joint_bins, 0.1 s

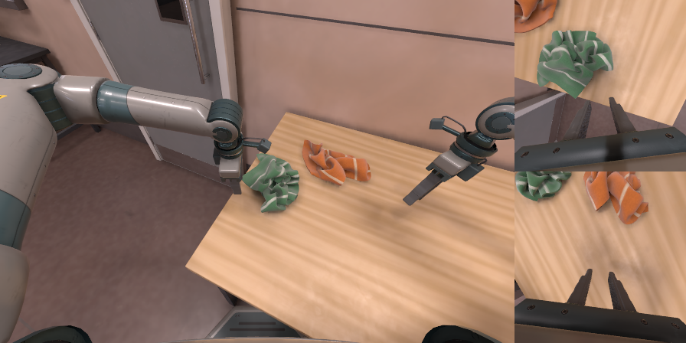R joints 86 80 -92 116 96 -83 7, 453 -447 933, -6 14 -99, 47 -87 -15, 39. L joints 91 26 -101 119 79 -79 3, 518 58 911, 11 -3 -99, -99 2 -11, 43. Torso joints 714. Base. Head 0 50. Camera 132 -2 1434, 64 0 -77, 0 -100 0

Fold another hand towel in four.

128 123 129 126 127 125 118 77 128 128 129 124 131 128 130 83 128 128 128 128 128 128
